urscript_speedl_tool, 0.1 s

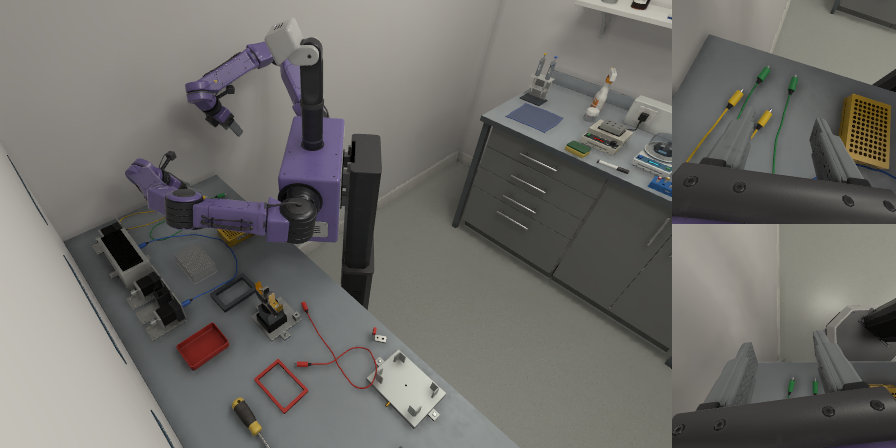R -359 800 1333, 33 86 40, 77 0 -64, 60. L -493 941 1144, 46 73 51, 75 -1 -66, 59. Base. Camera 1933, 2 69 72, 100 -3 0

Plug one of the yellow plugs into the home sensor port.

speedl(in_tool([0.000, 0.000, 0.000, 0.00, 0.00, 0.00]), a=5) # right
rq_move(91) # right
speedl(in_tool([-0.077, -0.029, 0.123, 0.00, 0.00, 0.00]), a=5) # left
rq_move(94) # left
set_base([0.000, 0.000, 0.00])
